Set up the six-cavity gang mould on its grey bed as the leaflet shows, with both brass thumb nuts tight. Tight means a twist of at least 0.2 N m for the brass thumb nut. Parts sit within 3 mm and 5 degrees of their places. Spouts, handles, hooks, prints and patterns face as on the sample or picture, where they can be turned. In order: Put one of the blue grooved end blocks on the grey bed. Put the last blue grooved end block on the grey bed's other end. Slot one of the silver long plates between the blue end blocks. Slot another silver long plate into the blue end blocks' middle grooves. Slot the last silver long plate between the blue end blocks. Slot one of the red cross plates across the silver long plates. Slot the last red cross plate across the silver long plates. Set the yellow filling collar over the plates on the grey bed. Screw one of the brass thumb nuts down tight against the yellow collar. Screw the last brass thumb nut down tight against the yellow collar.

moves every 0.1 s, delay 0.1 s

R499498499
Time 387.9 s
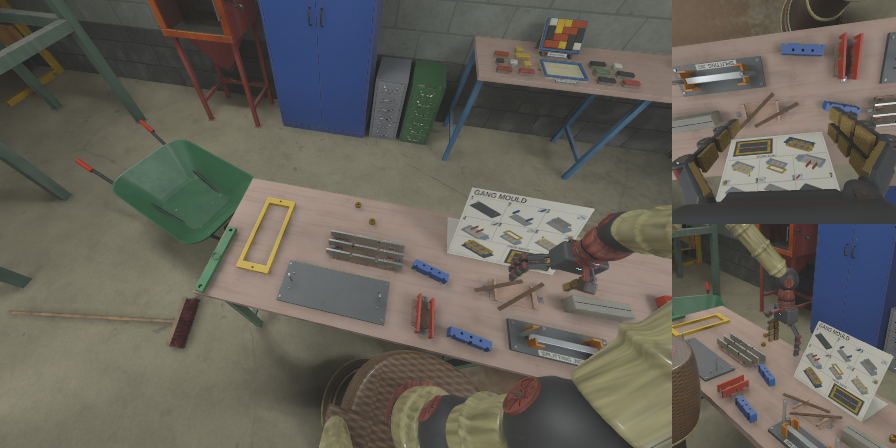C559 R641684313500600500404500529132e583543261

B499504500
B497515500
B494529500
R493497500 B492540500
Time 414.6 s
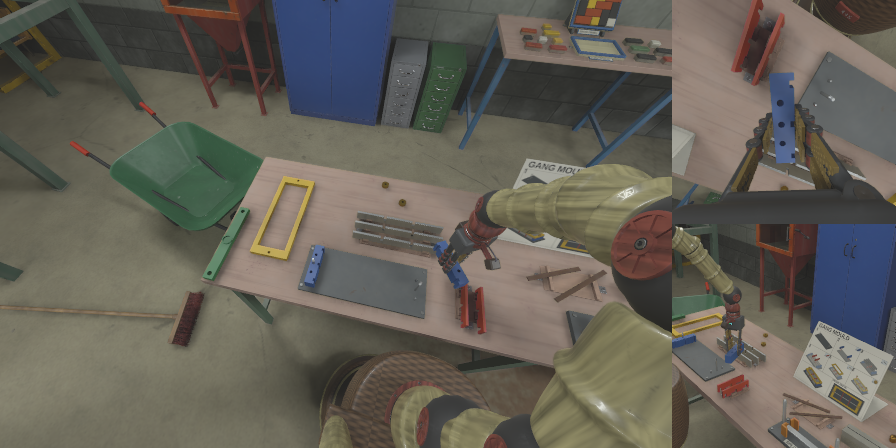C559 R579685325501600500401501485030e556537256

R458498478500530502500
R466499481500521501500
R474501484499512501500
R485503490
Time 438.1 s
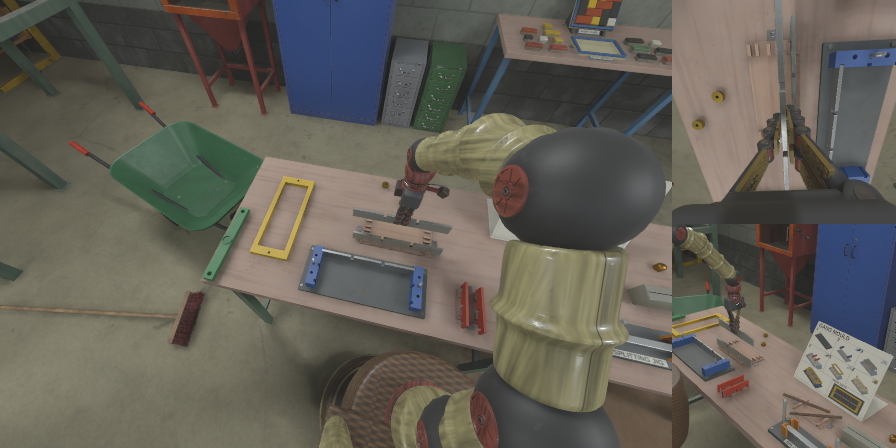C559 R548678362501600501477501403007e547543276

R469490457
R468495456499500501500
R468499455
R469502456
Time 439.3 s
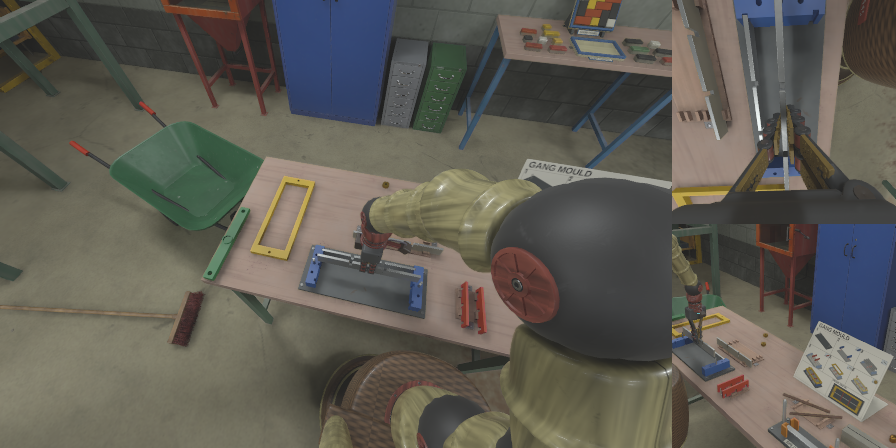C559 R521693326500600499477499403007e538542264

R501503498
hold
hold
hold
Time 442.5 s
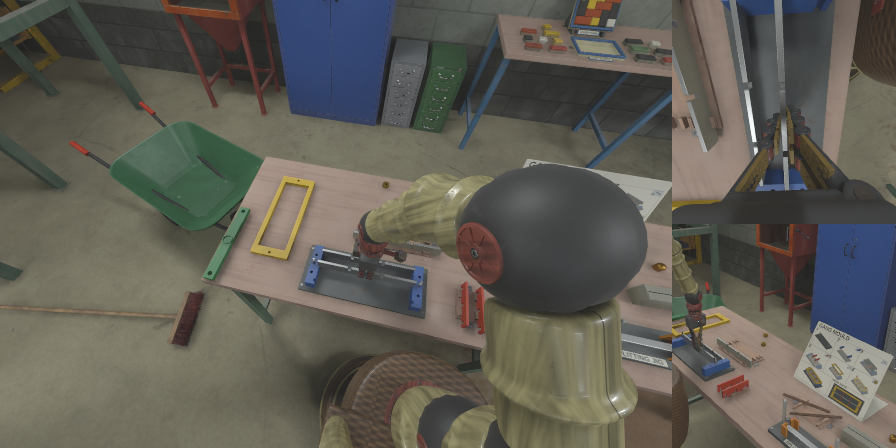C559 R521701326501600500477500403007e536545270

R501509498
R501510498
R501509498
R500506499
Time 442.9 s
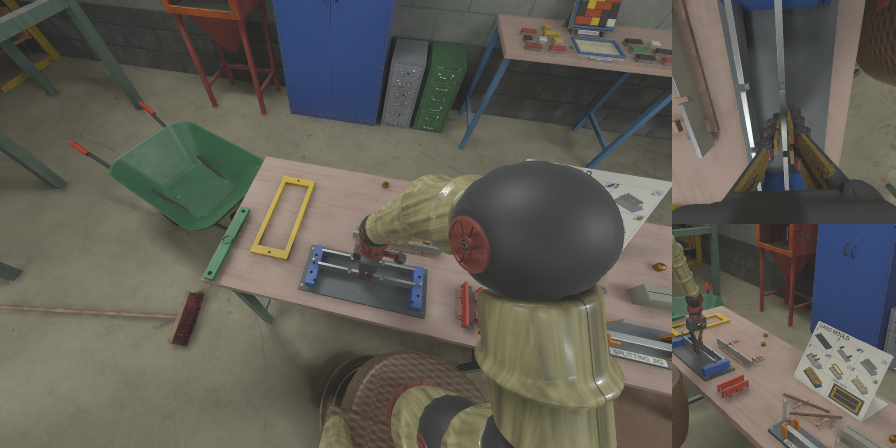C559 R521706326500600500477500403007e536548273

R500504499
R501503499
hold
R501500498
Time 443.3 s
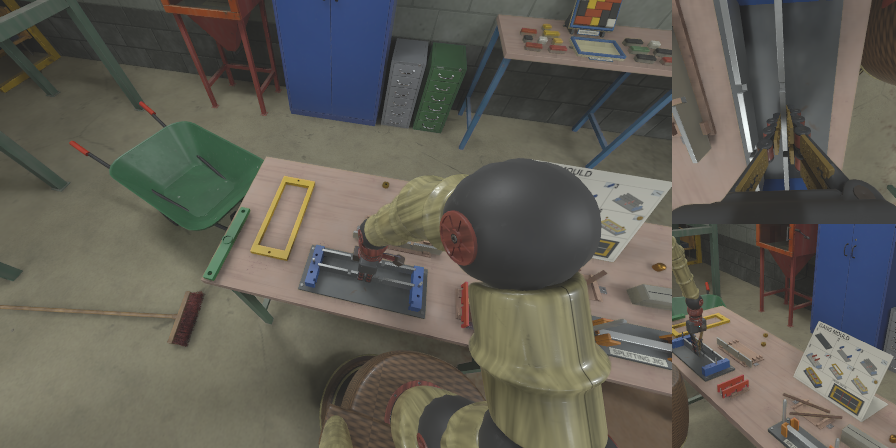C559 R521708326500600500477500403007e535549275

hold
hold
R500501498500500500512
hold
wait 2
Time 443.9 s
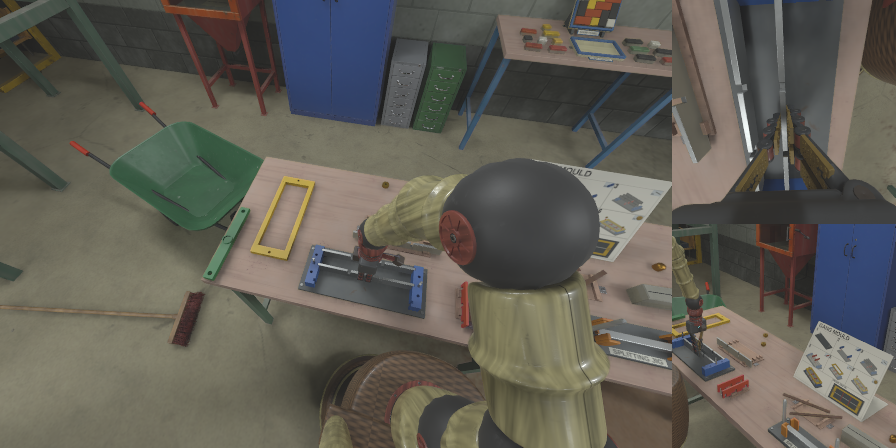C559 R521708326500600500477500403009e535549275

R501499499
hold
R501494499
R501488499
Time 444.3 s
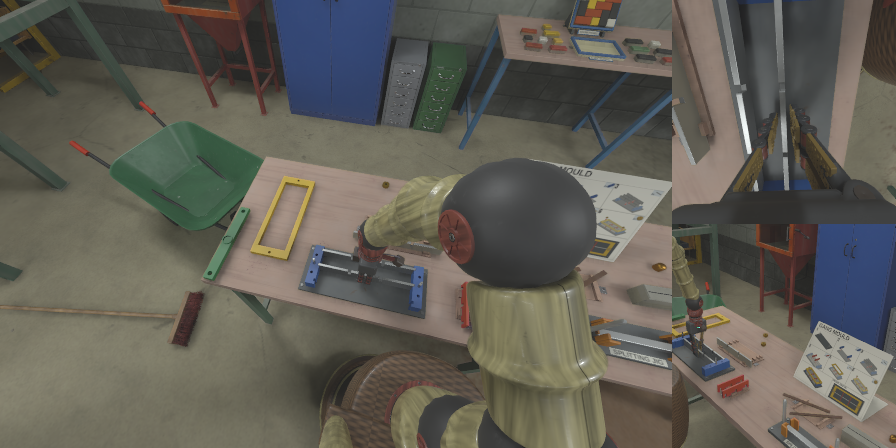C559 R521709326500600500477500403019e535549275

R501478499
R501468499
R505465503500500500508
R511472510
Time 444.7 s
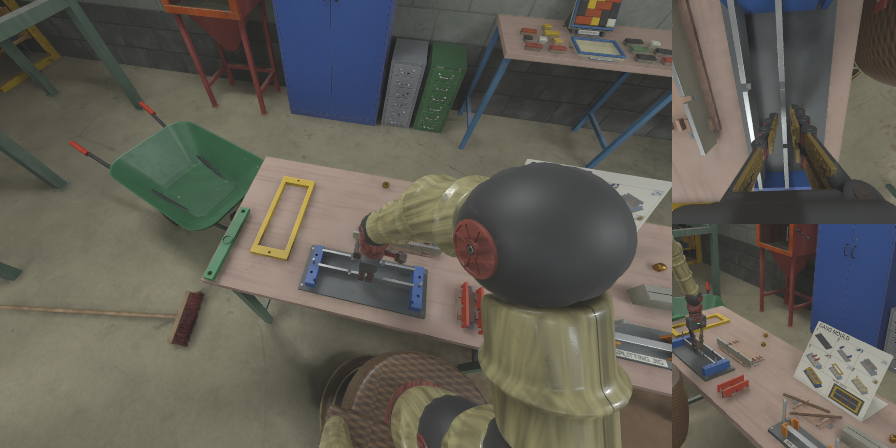C559 R521699326500600500477500403019e538543267

R520484520
R529493531
R536498537500500500500
R539499540
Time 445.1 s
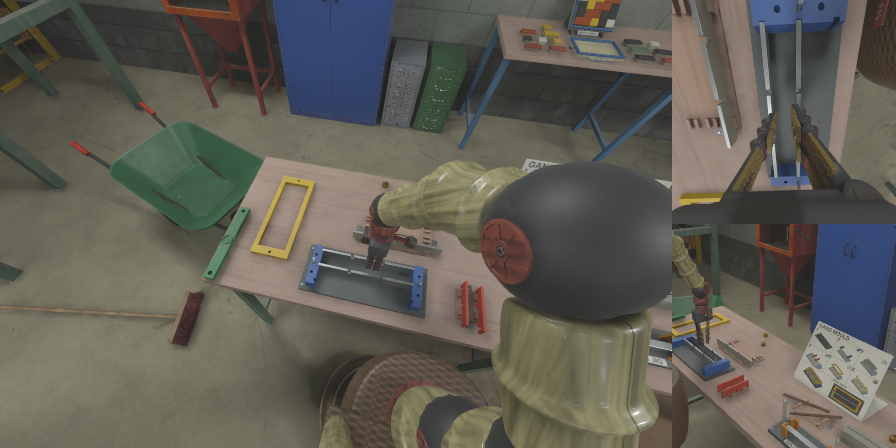C559 R530693337500600500477500403028e542544272

R539498539
R537498536
R532499531
R526500525
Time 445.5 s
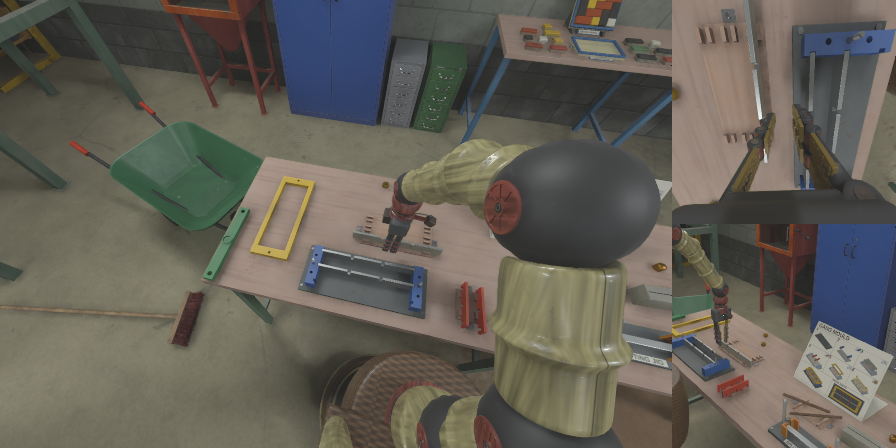C559 R545694352499600499477499403027e548548281

R517502516
R509505508
R503505502
R501503499
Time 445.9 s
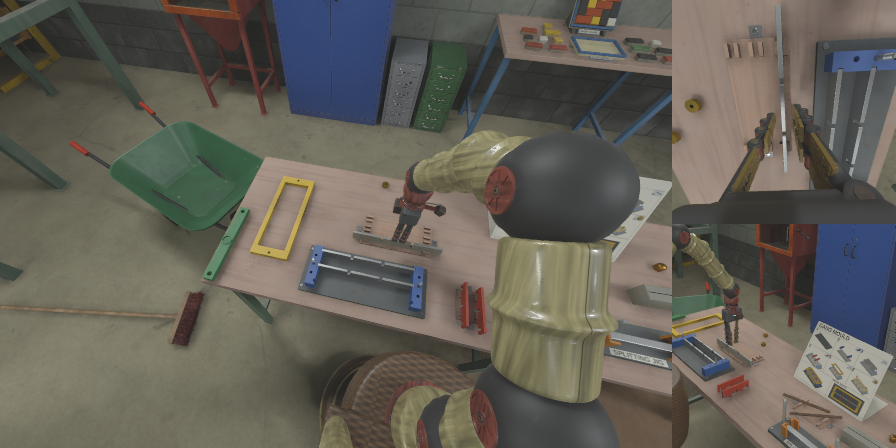C559 R551695358500600500477500403027e549551285

hold
hold
hold
hold
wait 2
